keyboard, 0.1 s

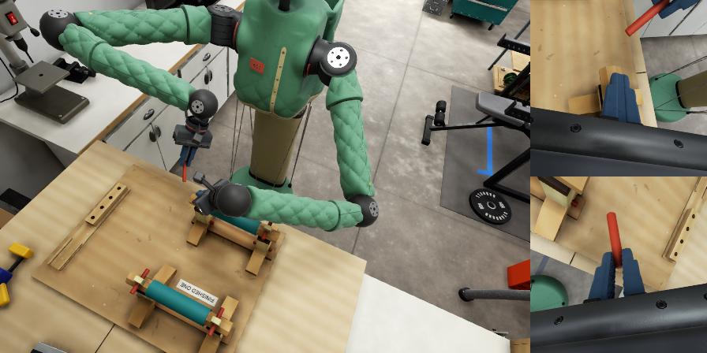R -187 792 574, -30 86 -41, -87 -43 -26, 11. L -122 794 455, -52 72 47, 68 0 74, 0. Base. Camera 1018, 8 83 56, 100 -10 0

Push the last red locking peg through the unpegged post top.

R> d12 k2 e3 l2 x11
